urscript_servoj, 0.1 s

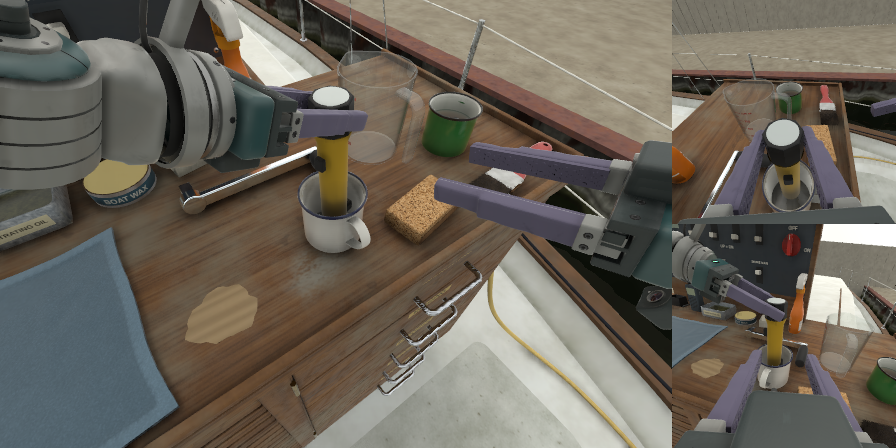R joints 46 49 -91 86 -153 -22 -152, 395 -59 1042, 49 83 -26, 86 -51 0, 52. L joints 62 43 -106 102 -25 -36 -77, 451 68 1052, 79 -45 -42, -50 -87 0, 43. Torso joints 739. Camera 175 14 1219, 63 12 -77, 19 -98 0
servoj([0.8087, 0.8510, -1.5888, 1.5034, -2.6782, -0.3846, -2.6549]) # right
rq_move(89) # right
servoj([1.0804, 0.7464, -1.8436, 1.7846, -0.4413, -0.6273, -1.3491]) # left
rq_move(119) # left
set_torso([0.739])

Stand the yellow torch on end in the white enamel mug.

servoj([0.8259, 0.9395, -1.6206, 1.5303, -2.6983, -0.4517, -2.6242]) # right
servoj([0.9957, 0.7051, -1.8110, 1.6789, -0.5444, -0.5908, -1.2876]) # left
rq_move(151) # left
